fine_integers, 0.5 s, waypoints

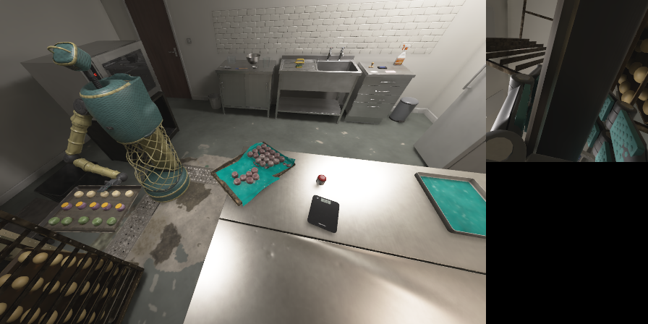R 600 -36 740, 95 6 30, 30 1 -95, 52. Base. Camera 1214 1231 1826, -68 -10 -73, -9 99 -5
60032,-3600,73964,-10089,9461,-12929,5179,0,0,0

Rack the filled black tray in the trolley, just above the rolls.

61392,-10463,75614,-9531,8784,-13152,4383,4,0,3
